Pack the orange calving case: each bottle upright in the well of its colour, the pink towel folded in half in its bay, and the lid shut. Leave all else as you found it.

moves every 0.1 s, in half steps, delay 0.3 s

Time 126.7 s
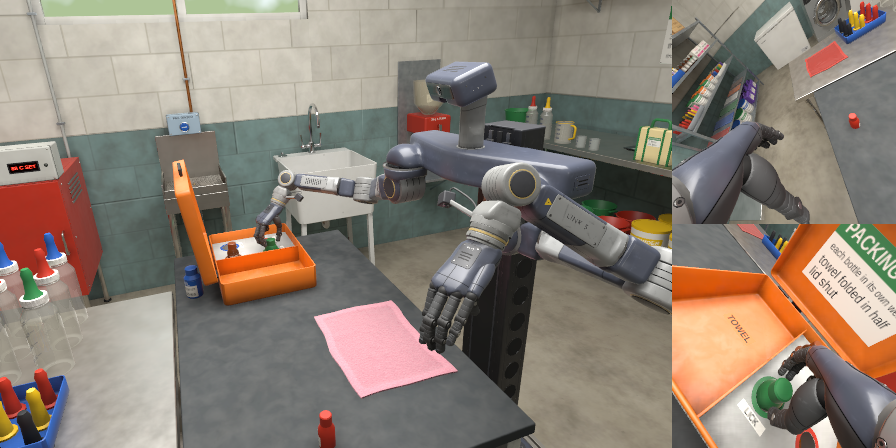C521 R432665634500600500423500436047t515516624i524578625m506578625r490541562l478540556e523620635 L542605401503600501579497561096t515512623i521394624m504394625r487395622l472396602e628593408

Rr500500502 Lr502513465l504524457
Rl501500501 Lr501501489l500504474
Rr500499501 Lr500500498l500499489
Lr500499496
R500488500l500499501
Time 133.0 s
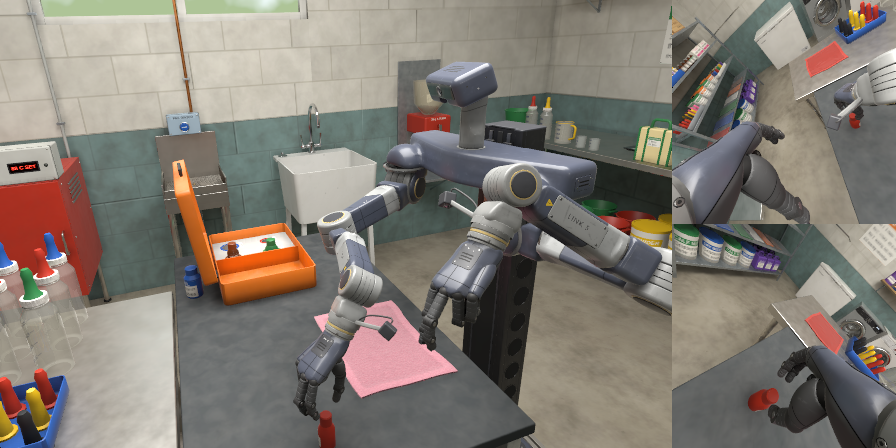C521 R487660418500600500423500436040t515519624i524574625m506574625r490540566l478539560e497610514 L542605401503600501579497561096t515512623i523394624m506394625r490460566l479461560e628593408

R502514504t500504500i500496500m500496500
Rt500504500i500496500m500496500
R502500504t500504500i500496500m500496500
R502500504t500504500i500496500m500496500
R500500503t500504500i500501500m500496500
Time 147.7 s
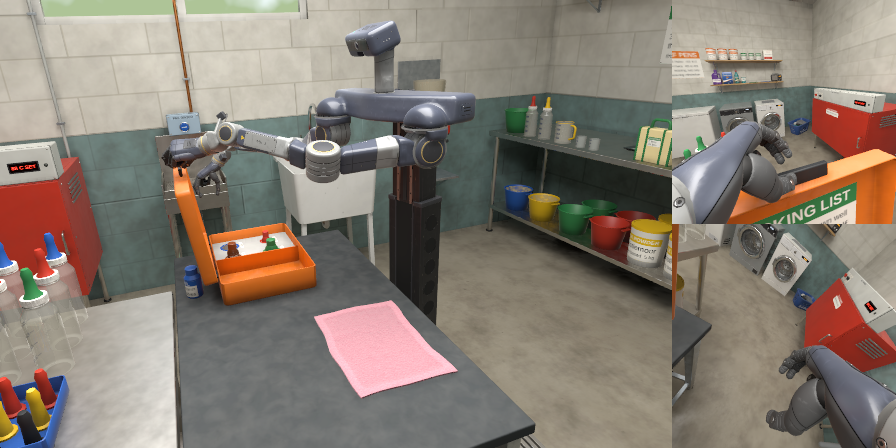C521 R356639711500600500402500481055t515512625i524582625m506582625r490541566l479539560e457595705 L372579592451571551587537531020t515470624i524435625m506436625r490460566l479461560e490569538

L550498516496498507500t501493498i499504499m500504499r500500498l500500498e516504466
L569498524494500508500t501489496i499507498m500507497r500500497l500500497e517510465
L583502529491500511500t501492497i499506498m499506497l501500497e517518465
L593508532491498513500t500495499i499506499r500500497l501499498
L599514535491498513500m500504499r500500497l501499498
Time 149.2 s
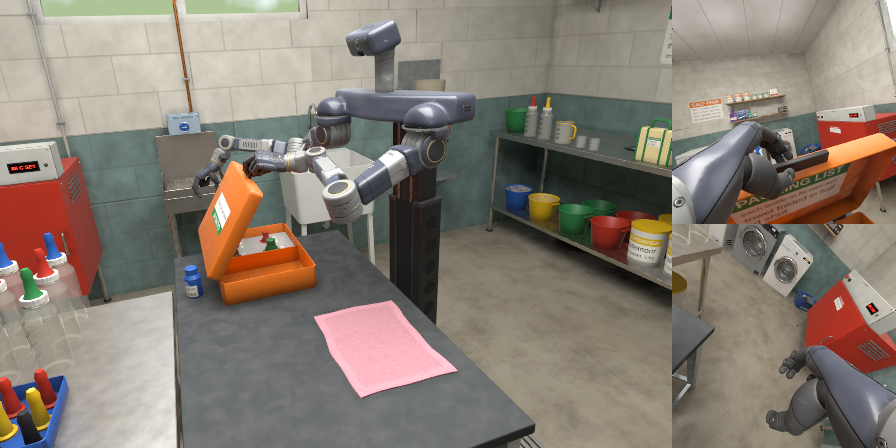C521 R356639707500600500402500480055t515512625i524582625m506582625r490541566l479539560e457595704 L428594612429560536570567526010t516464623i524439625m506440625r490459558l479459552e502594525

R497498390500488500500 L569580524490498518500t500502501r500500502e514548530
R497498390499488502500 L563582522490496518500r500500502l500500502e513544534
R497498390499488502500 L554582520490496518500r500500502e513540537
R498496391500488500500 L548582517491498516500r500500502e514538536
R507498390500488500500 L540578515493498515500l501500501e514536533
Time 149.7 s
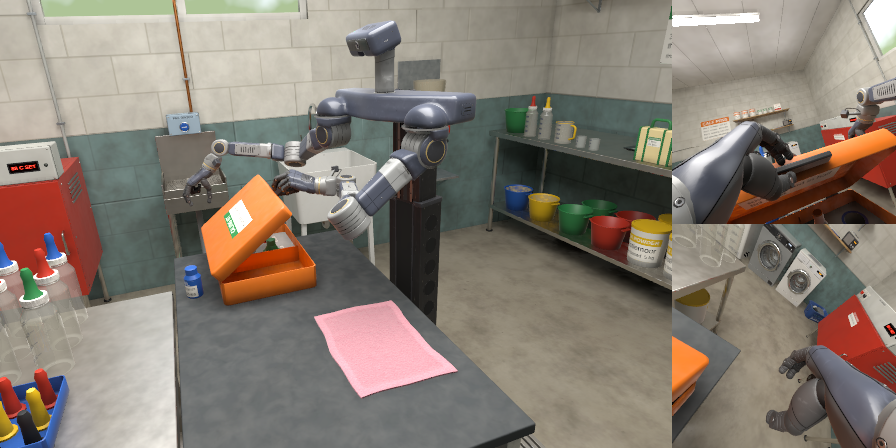C521 R354639679500600500405500470055t515512625i524582625m506582625r490541566l479539560e454598701 L448613619419552529558579521016t515469624i524438626m506438625r490460563l478460557e505608531

R515500392500488500500 L531570510494496513500r500500501e514532533
R523502393500488500500 L525560508494496510500t501497499m500499500
R527504394500488500500 L520552507495498509500
R528504393500488500500e478506471 L515538504498500506500t501496499
R528502393499488502500e475502468 L509524502497500503500
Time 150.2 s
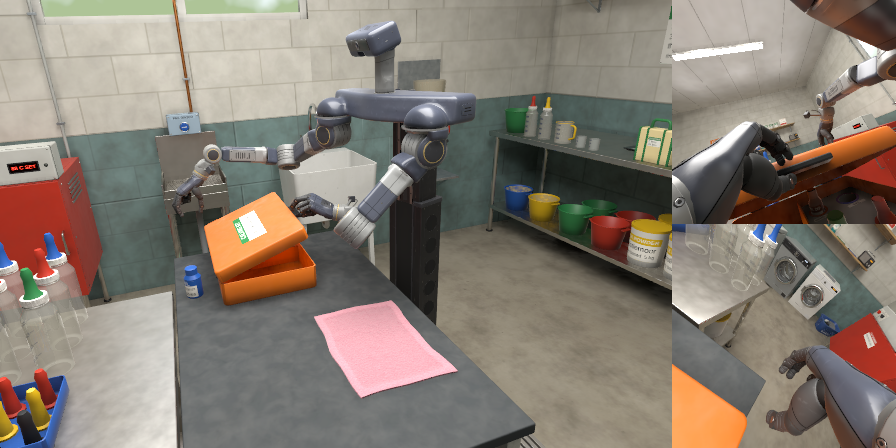C521 R355639649500600500409500459055t515512625i524582625m506582625r490541566l479539560e447599694 L460634623411540523545588517018t514471625i524438626m506438625r490460566l479461559e509619541

R528502393499488502500e471502463 L506508500t501496499
R527504394500488500500e470502458 L503502500
R527504394500488500500e468500452 Lt501496499
R528502393500488500500e467496449 L503498500
R528502393500488500500e469496444
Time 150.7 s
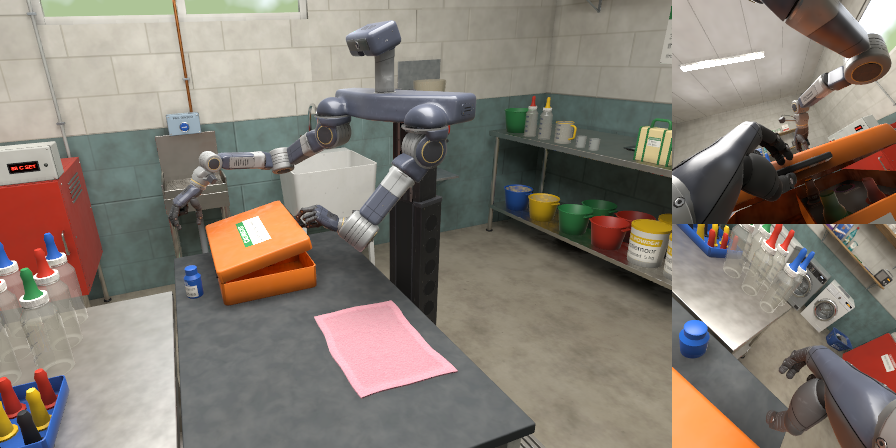C521 R362640619500600500414500449055t515512625i524582625m506582625r490541566l479539560e441601686 L463643624409536521540591514017t515470625i524438626m506438625r490460566l479461559e512622545

R528504396499488502500e471498441 Lt501496499
R526512404499490502500
R525522419500492500500
R521536439 Lm500499501
R515546458499498502500
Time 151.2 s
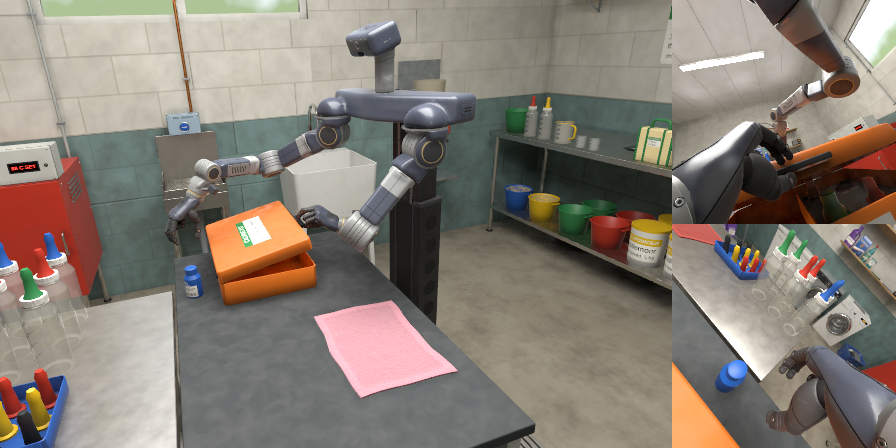C521 R369642590500600500421500439055t515512625i524582625m506582625r490541566l479539560e432600671 L463643625409537521540591514016t515469624i524438626m506438625r490460566l479461559e512623545

R511540475
R509526487
R505512494500500500500
Lt502495500
hold
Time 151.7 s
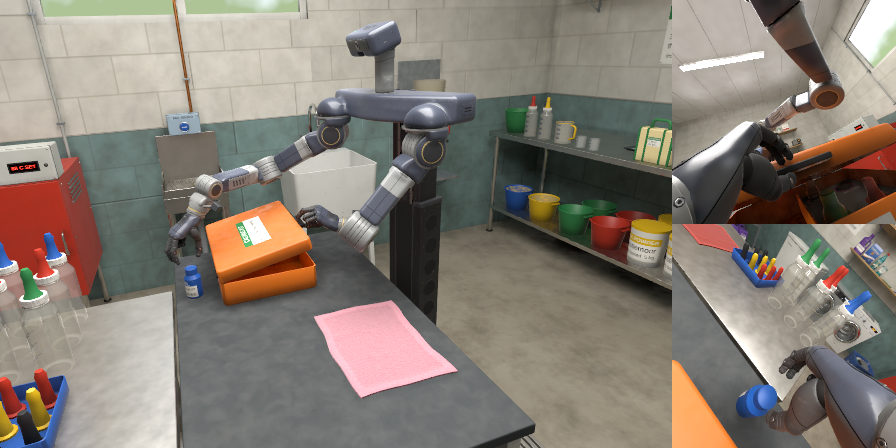C521 R373652574500600500423500436055t515512625i524582625m506582625r490541566l479539560e431604660 L463643625409537521540591514016t515469624i524438626m506438625r490460566l479461559e512623545

Lt502495499
hold
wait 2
R503510503t500505500i500496500m500496500e499498502 Lm499498500
R505522504t500506500i500495500m500495500
R503532505i500495500m500495500 Lt501495498
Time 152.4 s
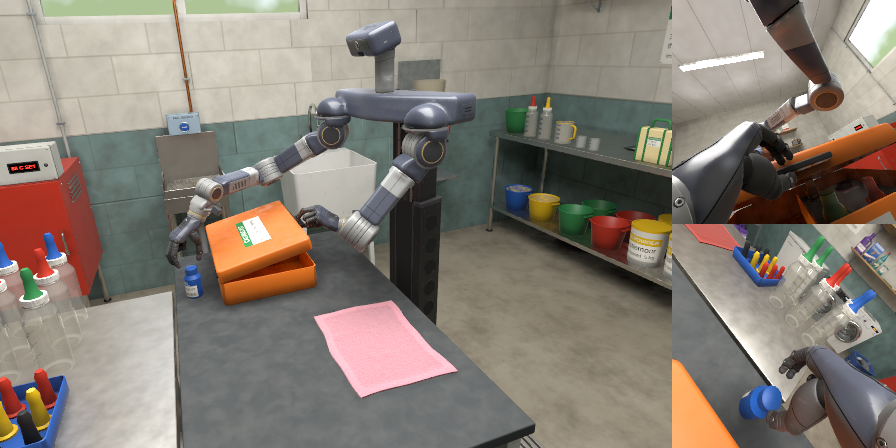C521 R374653574500600500423500436055t515512625i524582625m506582625r490541566l479539560e431605660 L463643625409537521540591514016t515469625i524438626m506438625r490460566l479461559e512623545

R505536507t500504500i500495500m500495500
R505526504t500504500i500495500m500495500 Lm500499501
R504512501t500504500i500495500m500495500
Rt500504500i500495500m500495500 Lt502495499
R503502500t500505500i500495500m500495500 Lm501498501
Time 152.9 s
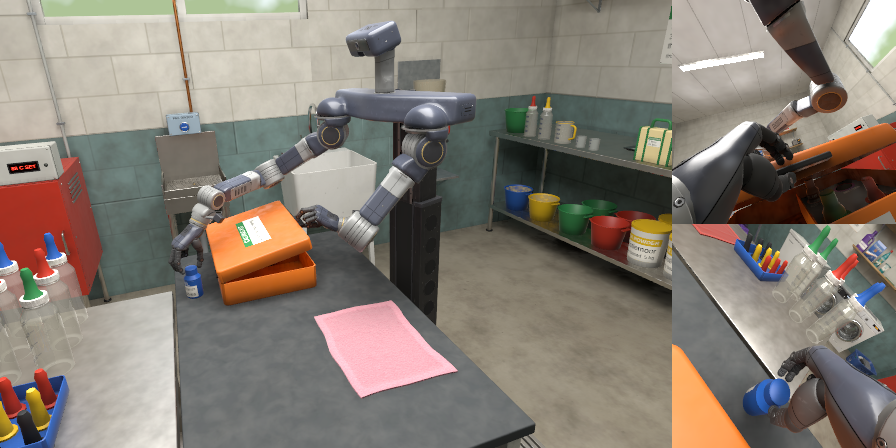C521 R374661575500600500423500436042t515518625i524575625m506575625r490541566l479539560e433607660 L463643625409537521540591514016t515469624i524438626m506437625r490460566l479461559e512623545

Rt500501500i500499500m500499500
Rt500508498i499497499m500497499r500500499l500500499
Rt501515496i499493498m500494497r500500497l500500497
Rt502520495i499490498m500491497
Rr500500497l501500497
Rt502520495i499490498m499491497r500500497
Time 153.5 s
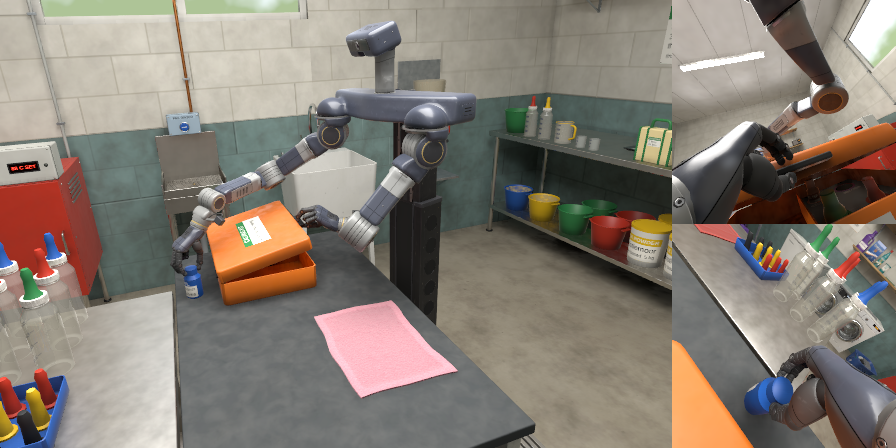C521 R374662575500600500423500436033t515522624i524570625m506570625r490541565l479539559e433608660 L463643624409537521540591514016t515469624i524438626m506438625r490460566l479461559e512623545

Rl501500498
Rr500500497l500500498
R502500501 Lm500498501
Rr500501497l500500498
Lm500498502
hold
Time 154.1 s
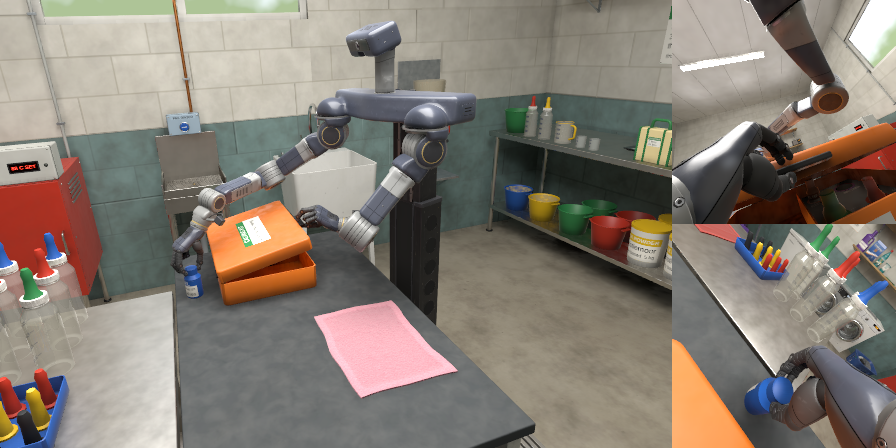C521 R374662575500600500423500436031t515523624i524569625m506569625r490540560l479540555e433608660 L463643624409537521540591514016t515469624i524438626m506438625r490460566l479461559e512623545

R503494500m500492498r499501498l500501499 Lt501494499
R503482500 Lm500498501
R497468510
R489454528m500491497r500501499l500501499
R482452553e499478536
R473456575e504478548
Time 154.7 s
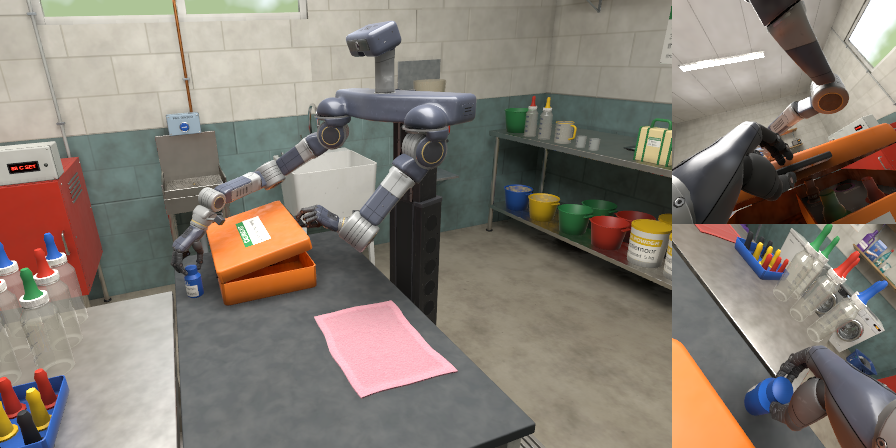C521 R374661575500600500423500436031t515523624i524570625m506569625r490542556l479540552e433608660 L463643625409537521540591514016t515469624i524438626m506438626r490460566l479461559e512623545

R466464589e510484550
R464468595e512486547 Lt501495499m500498500
R464468598e514486546
R465470599e513486543
R469474602e514486539
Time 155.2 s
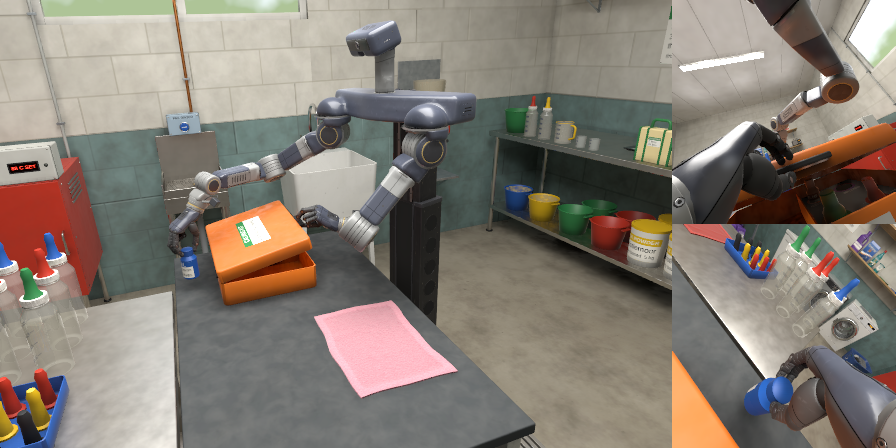C521 R367651591500600500423500436031t515523624i524570625m506569625r490543556l478541551e434604671 L463643625409537521540591514016t515468624i524438626m506437626r490460566l479461559e512623545

R471476602e516488534 Lm500499500
R473478603e514488530 L500494497t501496499
R471478602e509484526 L495484496501500498500
R471478602 L490470494504500495500m500500501
R474478601 L482454493504500493500
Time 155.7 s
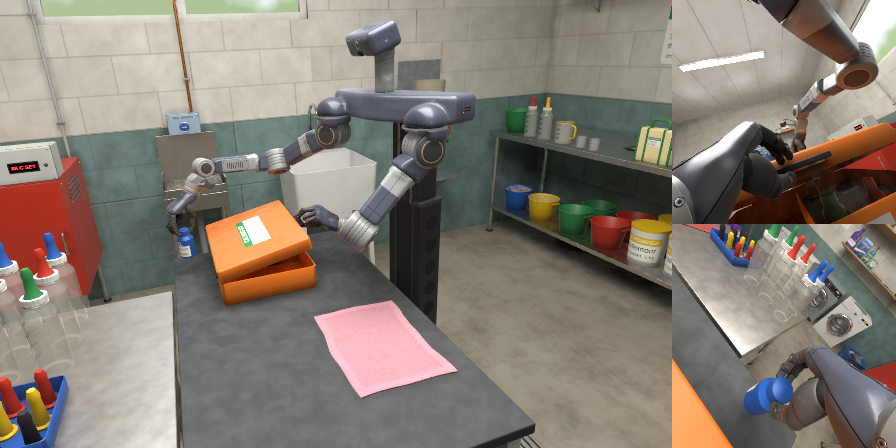C521 R357644619500600500423500436031t515523624i524570625m506569625r490543556l478541551e439600683 L463643625409537521540591514015t515468624i524438626m506437625r490460566l479461559e512622545

R481480602 L475438489503502490500t501496499
R491482603 L469428487506502487500t501496499e480464468
R503484605 L460420485507502485500e479460466
R514484607 L453414481509502484500m500497501e481458463
R522486600 L446412477509504484500e484458463
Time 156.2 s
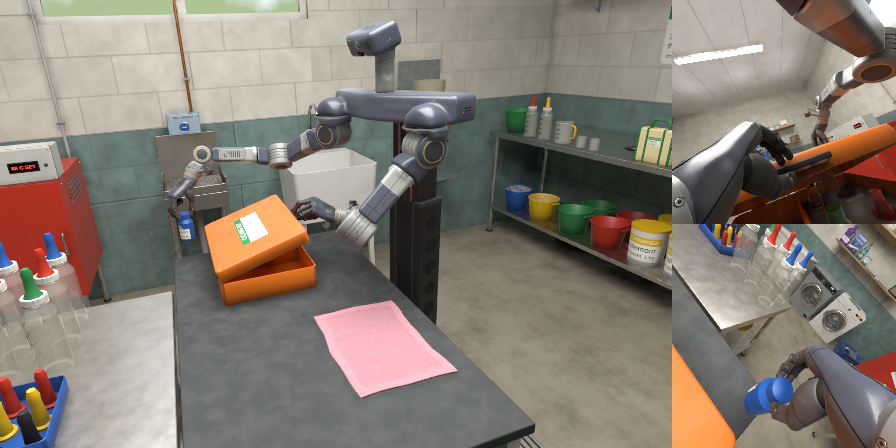C521 R349639648500600500423500436031t515523624i524570625m506569625r490543556l478541551e441597689 L459634623412541523545588516015t515469625i524438626m506439625r490460566l479461559e510619540

R526488587 L439412477509504484500e484454466
R527490567 L434416473510504482500t500497499m500496502e485452469
R526492543 L430420472510504482500e485450474
R529496525 L425426471509502484500e484448476
R531496513 L419430468510502485500t499499500e484446479
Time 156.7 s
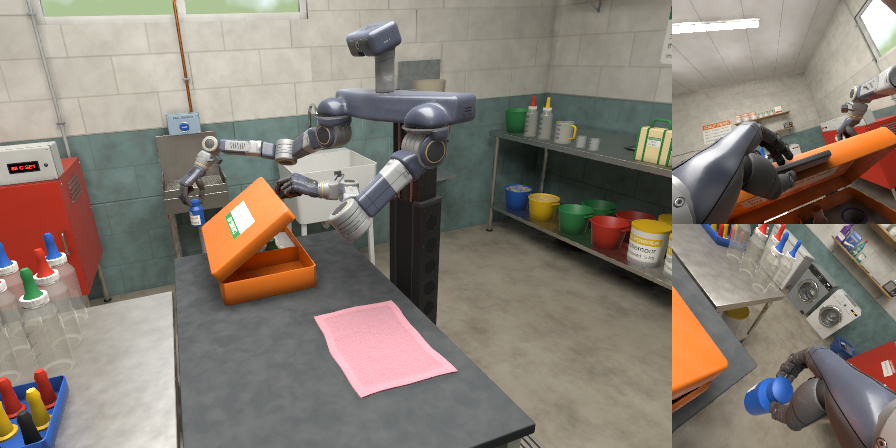C521 R353636676500600500423500436031t515523624i524570625m506569625r490543556l478541551e447594697 L447612619420553529559578521014t516468624i524438626m506439625r490460566l479461559e505607531

R531496510 L418438467510502485500e486446483
R530496507 L415444467510504485500e488446487
R530496507 L411452466509504487500m500501499e488448490
R532498506 L409458465509502487500t499499500m500502499e484450500
R531496500 L409466465509502487500e484454507
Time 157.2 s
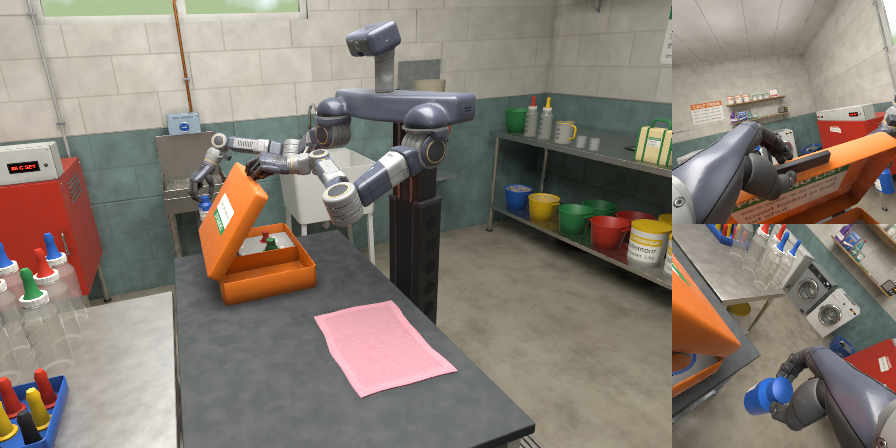C521 R360635683500600500423500436031t515523624i524570625m506569625r490543556l478541551e454596702 L425593611430562536571565526016t516468624i524438626m506436626r490460566l479461559e501593525

R531496492 L409474465509502487500e483458514
R530496483 L412480465509502487500e480456520
R531496476 L415488467509502487500e481462526
R532498472 L422494471508502488500e481470531
R532496469e519508506 L433498474506500490500e480474536
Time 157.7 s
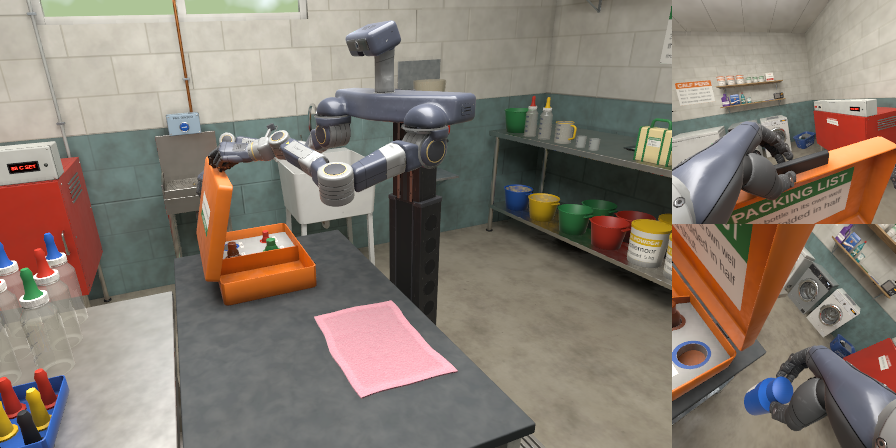C521 R367635684500600500423500436031t515523624i524570625m506569625r490543556l478541551e461599705 L400583602441568543580552529015t515468624i524438626m506437625r490460566l479461559e497579524

R534496460e517508504 L444502479504500493500e482480537
R535496446e516512500 L456502484504500495500e485488537
R537496429e511516496 L468502486504500495500t500501500e487494531
R537496419e506516492 L481502489503500497500
R537500416e503518490 L491500495
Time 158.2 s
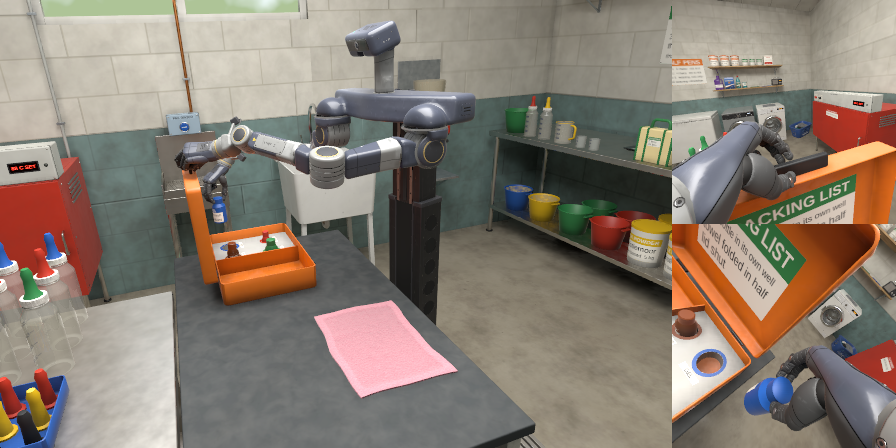C521 R375635676500600500423500436031t515523624i524570625m506569625r490543556l478541551e468603706 L379581594449571549586541531015t515468624i524438626m506437625r490460566l479461559e492571533

R536504420e499518489
R531518432e500520487 L503500500
R524532450e504522485
R514536468 L506500500
R510530482
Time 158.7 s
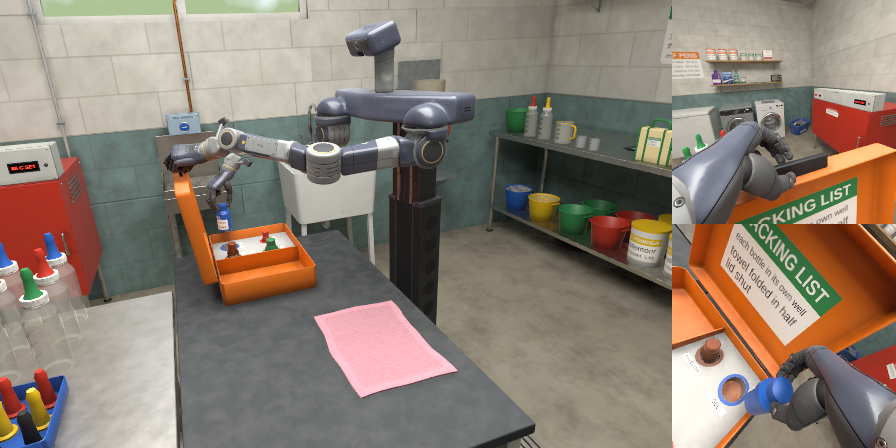C521 R385636655500600500423500436031t515523624i524570625m506569625r490543556l478541551e471608704 L373582592451571551587538531016t514469624i524438626m506437625r490460566l479461559e490570537

R506516490
R505504497
hold
hold
Lt501500500
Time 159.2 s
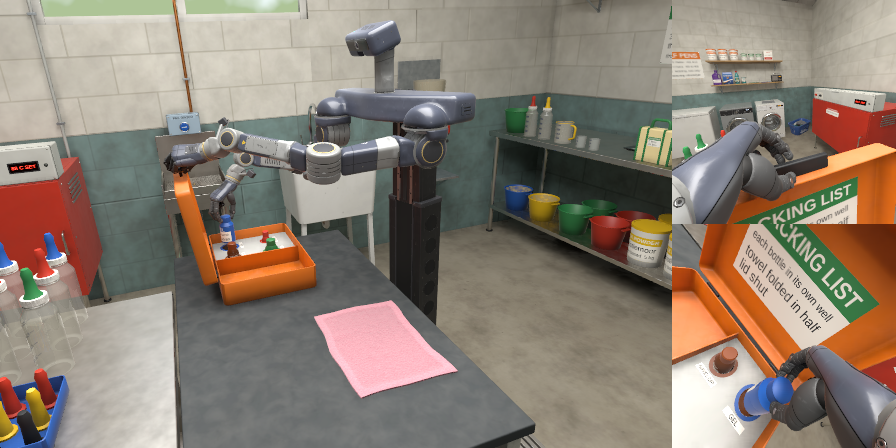C521 R388644646500600500423500436031t515523624i524570625m506569625r490543556l478541551e472613701 L373582592451571551587538531016t515469624i524438626m506437625r490460566l479461559e490570537

hold
hold
R503506500 Lt500505500i500494500m500495500
R503516500t502519495i498489497 L504496498
R504526498 L503494497
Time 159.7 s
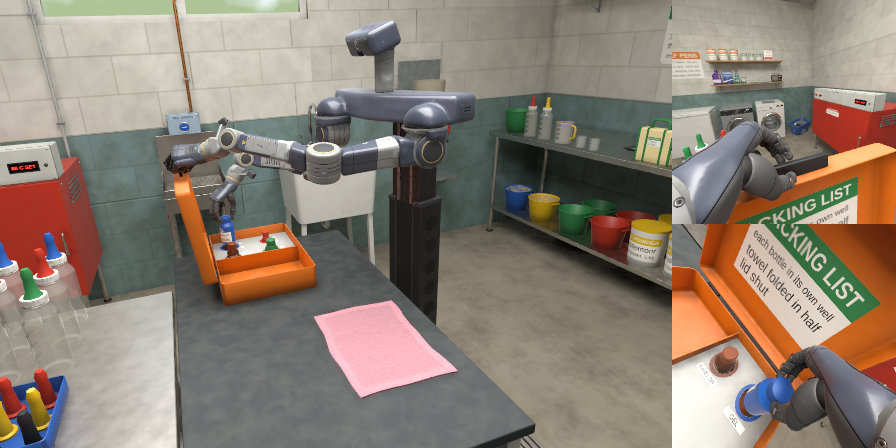C521 R388645646500600500423500436031t515523624i524570625m506569625r490543556l478541551e473613701 L373582592451571551587538531016t515469624i524438626m506437625r490460566l479461559e490570537

R504534498 L501488496t499504500
R503540500 L501476496t499502500
R502542501t501515497i499492498m500493498 L504464495
R503536500t500505499i500497499m500498499e505510494 L515462497
R503528500t500499500i500501500m500501500 L529464496500500500500t500499500
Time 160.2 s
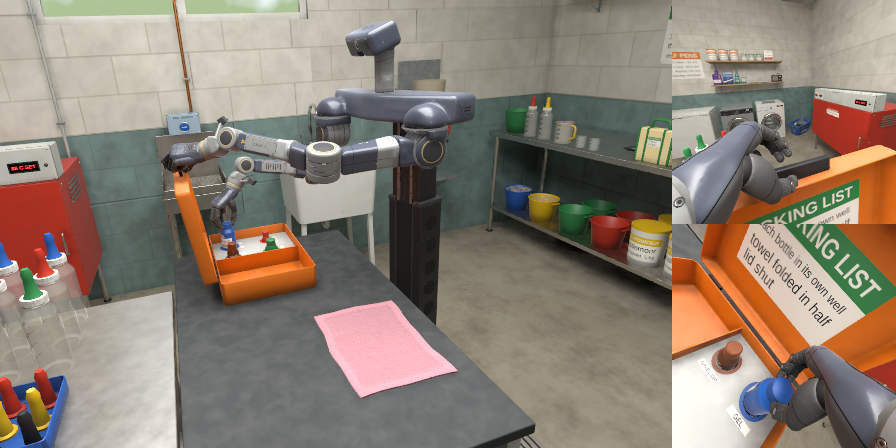C521 R388652646500600500423500436031t515523624i524569625m506569625r490543556l478541551e474616699 L372581591451571551587538531027t515474624i524432626m506432625r490460566l479461559e490569538

R504514498t500498500i500502500m500502500 L549472497
R504502498t500497500i500503500m500503500 L561480502
Rt500497500i500504500m500504500 L556488503e520494462
Rt500493500i500508500m500508500r500500503l500500503 L540492502e514492475
Rm500507500r500499503l500499503
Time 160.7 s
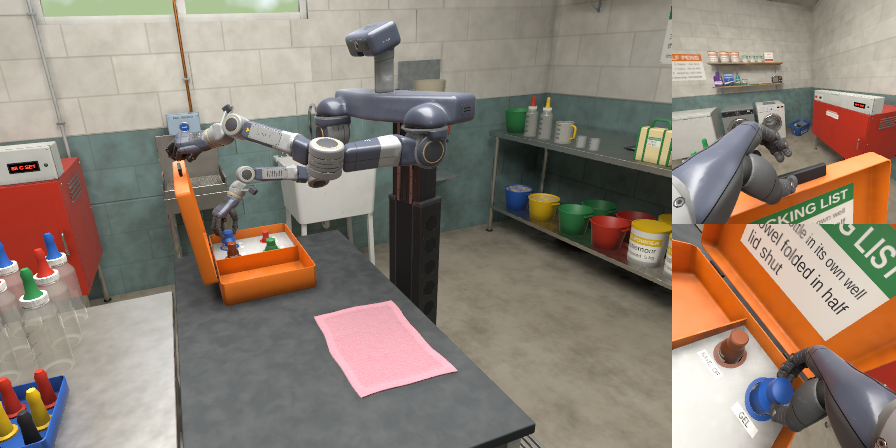C521 R388660646500600500423500436036t515520624i524571625m506571625r490543556l478541551e476619697 L379572591451571551587538531027t515474624i524432626m506432625r490460566l479461559e492566533

Rr500498507l501498506 L506498502
Rr500499503 L504500501
Rr500500502l500500503
Rr500500502l500500502
hold
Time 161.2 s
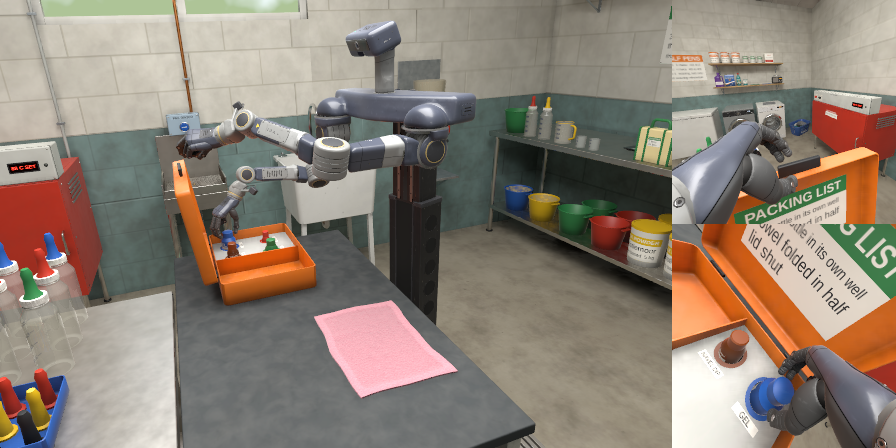C521 R388660646500600500423500436051t515513624i524579625m506580625r490541561l478540556e476619697 L386571591451571550587538531027t515474624i524432626m506432625r490460566l479461559e495564527

Rr500500502
Rr500500502l501500501
R503498500
hold
Rr500499501
hold
R504492498 L511502496500502500500t500508500i500492500m500492500
R504480498 L522508490497504500500t500514500i500487500m500486500
R508466494500496500500t500499500i500502500m500501500 L541518477494508500500
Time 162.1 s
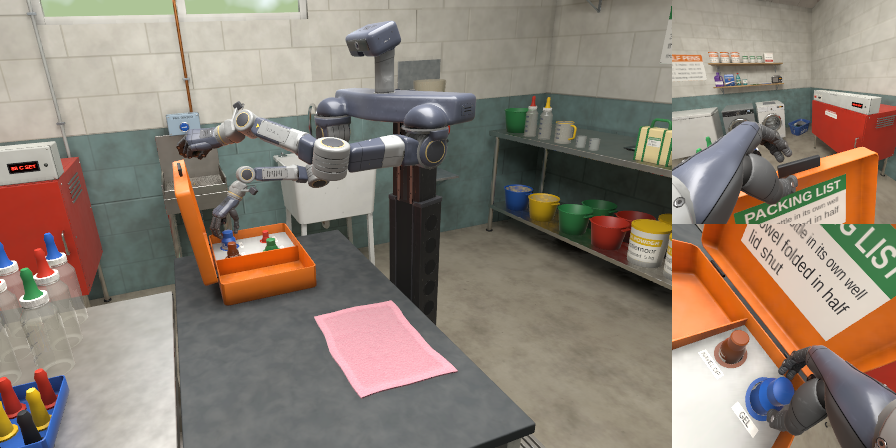C521 R388660646500600500423500436052t515513624i524580625m506580625r490541565l479539559e476619697 L386571591451571551587538531027t515474624i524432626m506432625r490460566l479461559e495564527

R516454482500494500500 L564528465492514501500e541514440
R530458462500490500500m500501500 L579534457490518499500e552516429
R546470439500484500500 L584538453487520500500e561516428
R556484424500482500500e495506493 L587542453487520500500e567518434
R560494417499482502500e498508487 L589542455488522498500e573518439
